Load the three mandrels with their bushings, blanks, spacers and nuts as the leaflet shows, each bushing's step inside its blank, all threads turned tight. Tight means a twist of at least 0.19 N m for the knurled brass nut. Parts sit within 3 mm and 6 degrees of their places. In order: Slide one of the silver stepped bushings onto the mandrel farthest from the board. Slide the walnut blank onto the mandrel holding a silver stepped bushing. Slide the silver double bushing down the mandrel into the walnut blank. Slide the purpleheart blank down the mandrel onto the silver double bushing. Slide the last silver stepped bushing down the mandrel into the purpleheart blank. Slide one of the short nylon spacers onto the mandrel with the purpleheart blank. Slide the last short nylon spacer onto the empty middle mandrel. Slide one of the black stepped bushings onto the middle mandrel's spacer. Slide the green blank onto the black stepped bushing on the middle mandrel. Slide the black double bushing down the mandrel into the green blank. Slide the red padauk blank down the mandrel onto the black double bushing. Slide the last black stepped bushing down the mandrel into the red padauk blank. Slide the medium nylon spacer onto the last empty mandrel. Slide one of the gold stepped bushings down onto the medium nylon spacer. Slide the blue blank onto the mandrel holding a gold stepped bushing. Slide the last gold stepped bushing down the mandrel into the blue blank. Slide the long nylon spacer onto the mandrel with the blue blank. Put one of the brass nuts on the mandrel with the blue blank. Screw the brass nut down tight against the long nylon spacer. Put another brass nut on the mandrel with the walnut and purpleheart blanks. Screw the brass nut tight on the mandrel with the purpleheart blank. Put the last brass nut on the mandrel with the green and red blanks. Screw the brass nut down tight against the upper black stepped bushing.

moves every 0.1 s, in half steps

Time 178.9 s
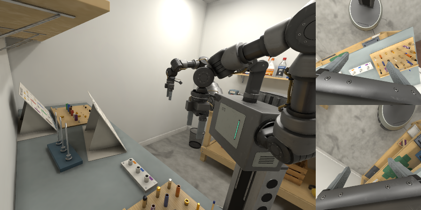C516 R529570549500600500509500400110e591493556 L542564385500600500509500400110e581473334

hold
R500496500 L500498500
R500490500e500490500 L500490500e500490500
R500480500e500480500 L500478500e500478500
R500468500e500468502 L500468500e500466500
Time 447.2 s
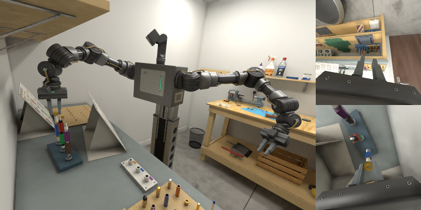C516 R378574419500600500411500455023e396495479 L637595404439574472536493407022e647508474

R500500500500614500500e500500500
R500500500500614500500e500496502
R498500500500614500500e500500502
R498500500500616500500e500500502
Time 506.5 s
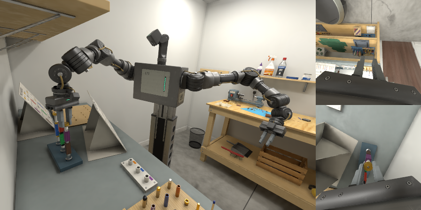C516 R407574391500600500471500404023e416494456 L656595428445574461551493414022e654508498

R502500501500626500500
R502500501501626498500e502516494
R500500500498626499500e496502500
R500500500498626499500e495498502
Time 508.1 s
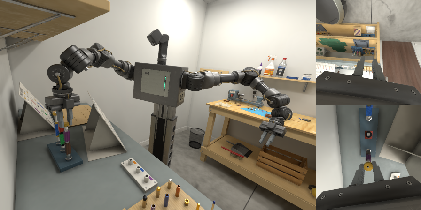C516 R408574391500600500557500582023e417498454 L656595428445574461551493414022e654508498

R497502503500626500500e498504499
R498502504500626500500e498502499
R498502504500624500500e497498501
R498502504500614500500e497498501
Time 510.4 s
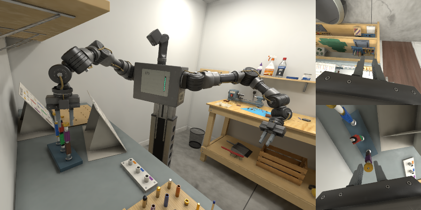C516 R407574392500600500584500555031e416495455 L656595428445574461551493414022e654508498

R501500498500376500500e500500500
R500500500500376500500e503498499
R499498502500376500500e500498500
R499500502500376500500e500500500
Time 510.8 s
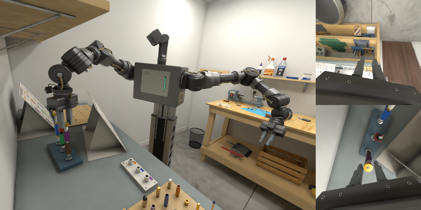C516 R407575392500600500505500600031e416495455 L656595428445574461551493414022e654508498

R500500500500376500500e500500500
R500500500500376500500e500500500
R500500500500376500500e500498500
R498500499500376500500e500502500
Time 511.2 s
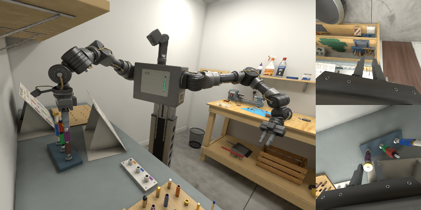C516 R408575392500600500429500571031e416495455 L656595428445574461551493414022e654508498

R498500499500376500500e500502500
R500500500500376500500e500502500
R500498500500376500500e499498502
R500500500500376500500e499498502
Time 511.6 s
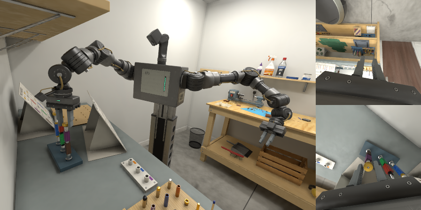C516 R408574391500600500400500495031e416495455 L656595428445574461551493414022e654508498

R499500502500376500500e497500501
R499500502500376500500e497502501
R498500499500376500500e500502500
R500500500500376500500e500500500
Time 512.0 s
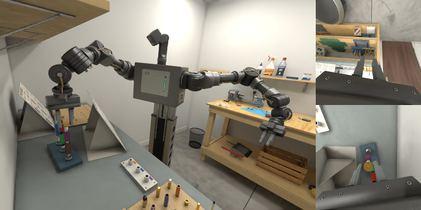C516 R407575392500600500437500422031e416495455 L656595428445574461551493414022e654508498

R500498500500376500500
R500500500500392500485
R499500502500470500500
R501500503500556500500
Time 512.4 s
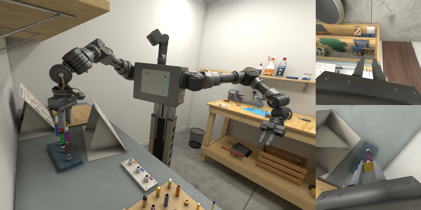C516 R408575391500600500495500400024e416493456 L656595428445574461551493414022e654508498

R499500502500610500500
R499500502500624500500
R499500502500626500500
R499500502500626500500e502518494
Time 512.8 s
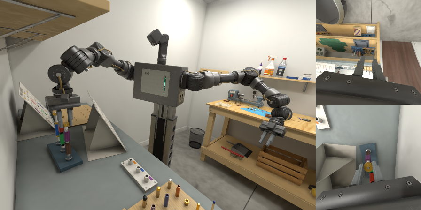C516 R408575391500600500434500425023e417498454 L656595428445574461551493414022e654508498

R499500502498624499500e498504499
R499500502498624499500e495498502
R499500502500624500500e499498502
R499500502500624500500e500498500
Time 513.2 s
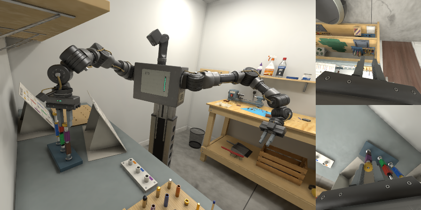C516 R407575391500600500400500510023e416498454 L656595428445574461551493414022e654508498

R499500502500622500500e500500500
R499500502500624500500e497502501
R499500502500624500500e497500503
R499500502500624500500e499498502
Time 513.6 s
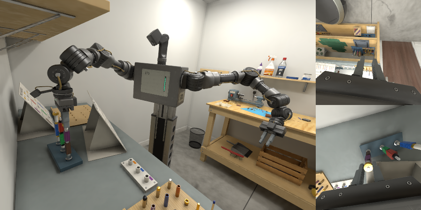C516 R407575391500600500432500574023e417498454 L656595428445574462551493414022e654508498

R499500502500622500500e497500503
R499500502500624500500e497502501
R499500502498624499500e496502500
R499500502498624499500e496502500
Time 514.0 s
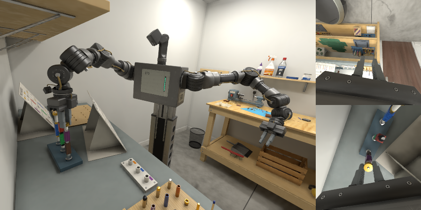C516 R407575391500600500520500598023e417498454 L656595428445574462551493414022e654508498

R499500502500624500500e497498503
R499500502500624500500e497498503
R499500502500624500500e497498503
R499500502500624500500e497502501
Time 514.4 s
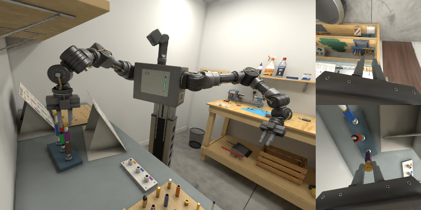C516 R407575391500600500586500552023e417498454 L656595428445574462551493414022e654508498

R499500502500624500500e497502501
R499500502500618500500e497502501
R499500502500578500500
R499500502500534500500
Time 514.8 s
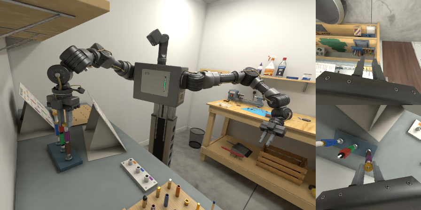C516 R407575391500600500598500481023e417499454 L656595428445574462551493414022e654508498

hold
R499500502500500500504
hold
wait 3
R499500502500454500510
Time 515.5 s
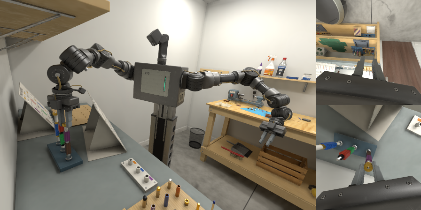C516 R407575391500600500597500478023e417499454 L656595428445574462551493414022e654508498

R499500502500406500508
R497498501500380500500
R500498500500376500500e494484508
R500498500500378500500e497496503
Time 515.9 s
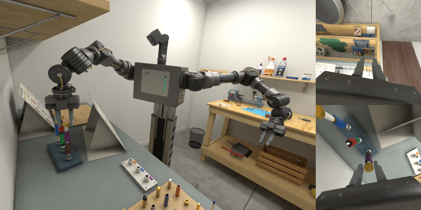C516 R407575392500600500589500546031e416495455 L656595428445574461551493414022e654508498

R500500500500376500500e497502501
R500500500500376500500e500500500
R500500500500376500500e500500500
R500498500500376500500e500498500
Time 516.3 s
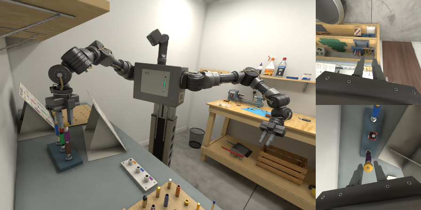C516 R407575392500600500536500593031e416495455 L656595428445574461551493414022e654508498

R500500500500376500500e500498500
R500500500500376500500e500500500
R500500500500376500500e500502500
R500498500500376500500e499500502
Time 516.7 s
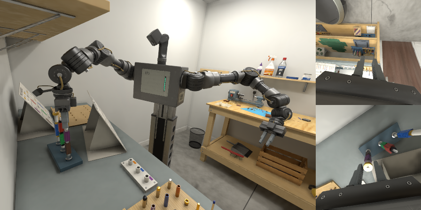C516 R407575392500600500445500584031e416495455 L656595428445574461551493414022e654508498

R500498500500376500500e499498502
R500498500500376500500e499498502
R500500500500376500500e500502500
R498500499500376500500e500502500
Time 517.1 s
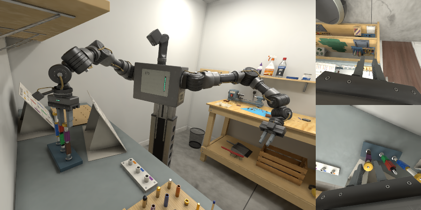C516 R408574392500600500401500515031e416495455 L656595428445574461551493414022e654508498

R498500499500376500500e500500500
R499500502500376500500e500498500
R499500502500376500500e500500500
R500500500500376500500e500502500
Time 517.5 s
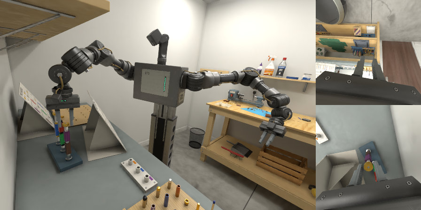C516 R407575392500600500422500437031e416495455 L656595428445574461551493414022e654508498

R500498500500376500500e500500500
R500500500500376500500
R497500501500392500485
R499500502500468500500
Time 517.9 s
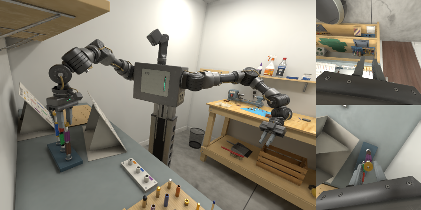C516 R407574391500600500492500400031e416493456 L656595428445574461551493414022e654508498

R502500501500556500500
R499500502500610500500
R502500501498624499500
R501500503500626500500
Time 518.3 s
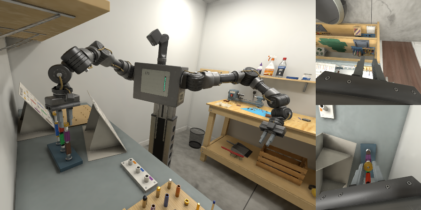C516 R407575391500600500452500412024e416496455 L656595428445574461551493414022e654508498

R499500502500626500500e502518494
R499500502498626499500e498502499
R500500500498624499500e497500501
R500500500500624500500e499498502
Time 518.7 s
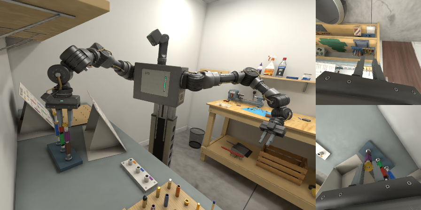C516 R407575391500600500401500488024e416498454 L656595428445574461551493414022e654508498

R499500502500624500500
R499500502500626500500e497500501
R499500502500624500500e497498501
R499500502500624500500e497496503
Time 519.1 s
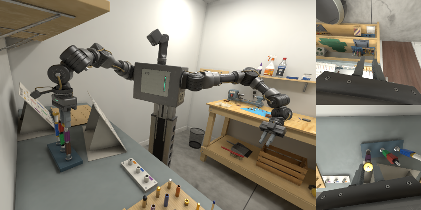C516 R408575391500600500425500566024e416498454 L656595428445574462551493414022e654508498

R497500501500624500500e500502500
R497500501500624500500e500502500
R497500501500624500500e497502501
R497500501500624500500e497498503
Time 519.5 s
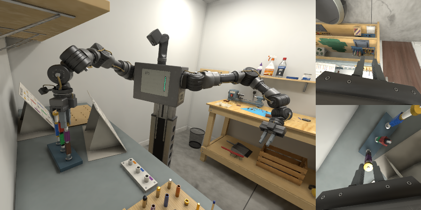C516 R408575391500600500488500599024e417498454 L656595428445574462551493414022e654508498

R497500501500624500500e497498503
R499500502500624500500e494500504
R498500504500624500500e495500502
R498500504500626500500e495500502
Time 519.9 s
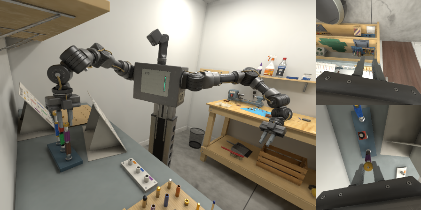C516 R408575391500600500573500569024e417498454 L656595428445574462551493414022e654508498

R498500504500626500500e498504499
R498500504500624500500e497500501
R498500504500616500500e497498501
R498500504500578500500
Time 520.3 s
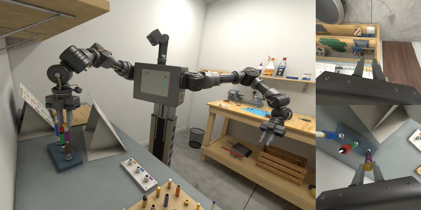C516 R407575391500600500600500493024e416498454 L656595428445574462551493414022e654508498

hold
R498500504500508500500
hold
hold
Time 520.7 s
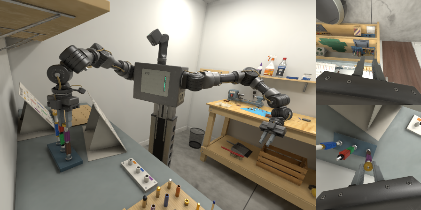C516 R407575391500600500597500477024e416499454 L656595428445574462551493414022e654508498

R499500502
hold
hold
hold
R499500502500500500500
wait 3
R499500502500452500510
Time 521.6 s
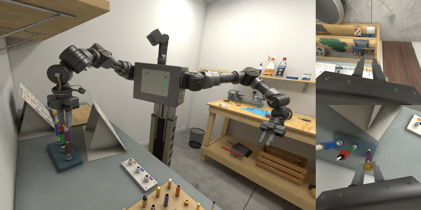C516 R407575391500600500597500477024e417499454 L656595428445574462551493414022e654508498

R498500504500406500508
R498500504500378500500
R499498502500376500500e498484506
R500500500500376500500e502496501
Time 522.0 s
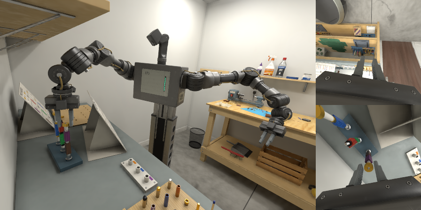C516 R407575392500600500589500546032e416495455 L656595428445574461551493414022e654508498

R501500498500376500500e499500502
R500500500499376502500e500500500
R500498500499376502500e500500500
R499500502500376500500e500500500
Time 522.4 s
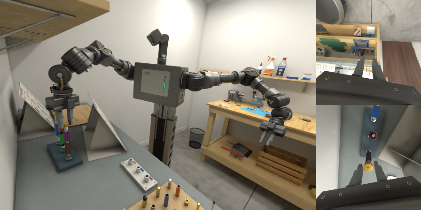C516 R407575392500600500526500597032e416495455 L656595428445574462551493414022e654508498

R499500502500374500500e501500498
R500500500500376500500e500500500
R500500500500376500500e500500500
R500500500500376500500e500502500
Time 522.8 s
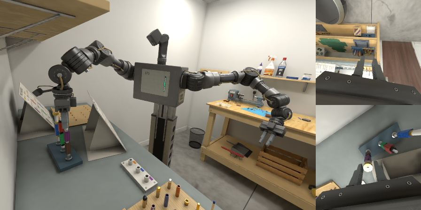C516 R407575392500600500445500584032e416495455 L656595428445574461551493414022e654508498

R500498500500376500500e500500500
R500500500500376500500e500500500
R500500500500376500500e500498500
R500500500500376500500e500502500
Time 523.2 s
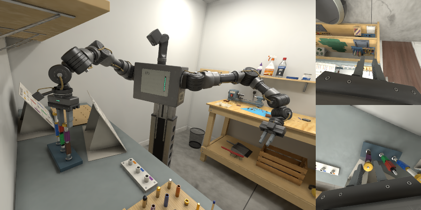C516 R407575392500600500401500515032e416495455 L656595428445574461551493414022e654508498

R500500500500376500500e500500500
R500500500500376500500e500500500
R497500501500376500500e500498500
R497500501500376500500e499496502
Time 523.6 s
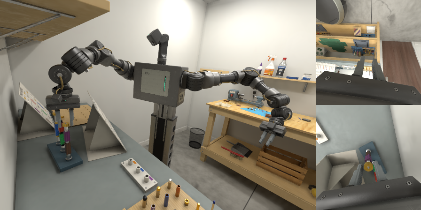C516 R408575391500600500416500445032e416495455 L656595428445574461551493414022e654508498

R499500502500376500500e500498500
R500498500500378500500
R500500500500392500484
R500500500500468500500
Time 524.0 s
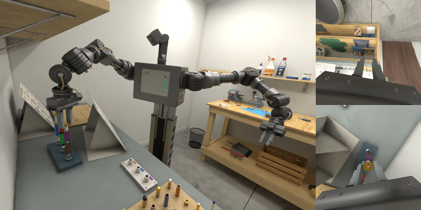C516 R407575391500600500492500400032e416493456 L656595428445574461551493414022e654508498

R500500500500556500500
R499500502500612500500
R499500502500624500500
R499500502500626500500
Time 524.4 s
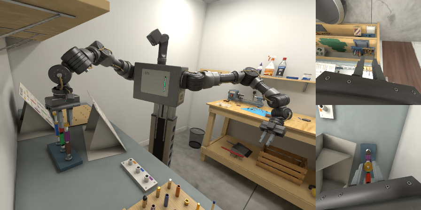C516 R407575391500600500442500418024e416496455 L656595428445574461551493414022e654508498

R499500502498624499500e500516494
R499500502498624499500e499506497
R499500502498624499500e498500499
R499500502500624500500e499498502
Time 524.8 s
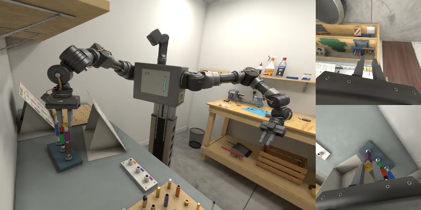C516 R407575391500600500401500488024e416499454 L656595428445574461551493414022e654508498

R499500502500624500500e499496502
R499500502500624500500e497500501
R499500502500624500500e497500501
R499500502500626500500e500500500
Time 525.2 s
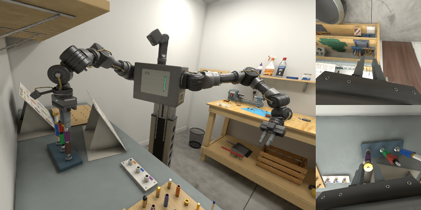C516 R408575391500600500425500566024e416498454 L656595428445574462551493414022e654508498

R499500502500624500500e500502500
R499500502500624500500e497502501
R497500501500624500500e497496503
R497500501500626500500e497496503
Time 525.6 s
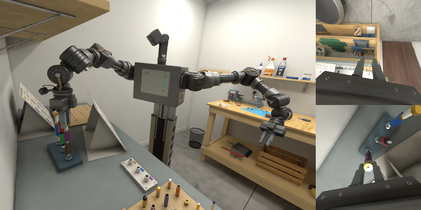C516 R408575391500600500498500600024e416498454 L656595428445574462551493414022e654508498

R497500501500624500500e497500501
R499500502500624500500e495502502
R498500504500624500500e497500501
R498500504500626500500e497502501
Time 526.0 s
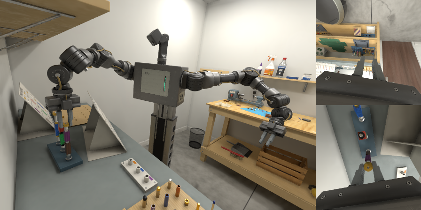C516 R408575391500600500573500568024e416498454 L656595428445574462551493414022e654508498

R498500504500620500500e497500501
R499500502500594500500
R500500500500566500500e500500500
R500500500500470500500e500498500
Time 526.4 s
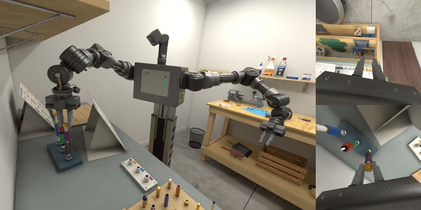C516 R407575392500600500599500511023e416499454 L656595428445574461551493414022e654508498

hold
hold
hold
R500500500500498500504
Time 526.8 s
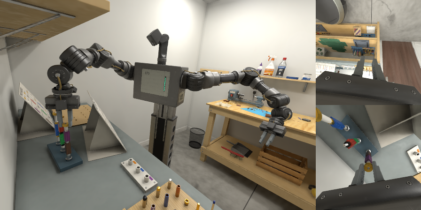C516 R407575392500600500595500532023e416499454 L656595428445574461551493414022e654508498

R500500500500516500500
R500500500500544500500e500500500
R500500500500572500500e499496502
R499500502500582500500
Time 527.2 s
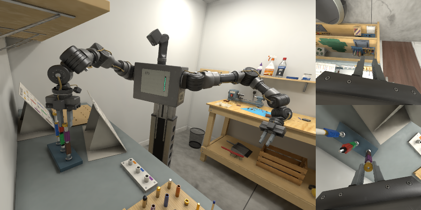C516 R407575392500600500600500501024e416498454 L656595428445574461551493414022e654508498

R499500502500568500500e497496503
R498500499500538500500
hold
R498500499
